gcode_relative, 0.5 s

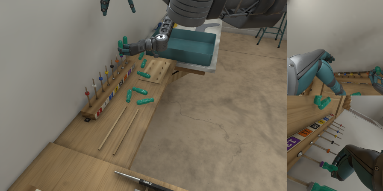R 514 -167 166, 80 -58 -16, 59 80 6, 18, tips 11 28 124, 20 60 125, 3 62 125, -10 43 56. L 515 -7 422, 0 0 -100, -100 0 0, 96, tips 15 12 123, 21 -106 124, 4 -106 125, -13 -107 122. Base. Camera 532 822 667, -11 -75 -65, -99 14 0

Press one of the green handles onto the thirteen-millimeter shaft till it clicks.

T1 G91 G1 X-3.0 Y-0.8 Z-14.6 A-0.3 B1.3 C0.0 S1.6
T1 M100 (thumb) -1.5 0.4 0.4
T1 M100 (index) 0.0 0.5 0.9
T1 M100 (middle) -0.3 -1.2 -1.1
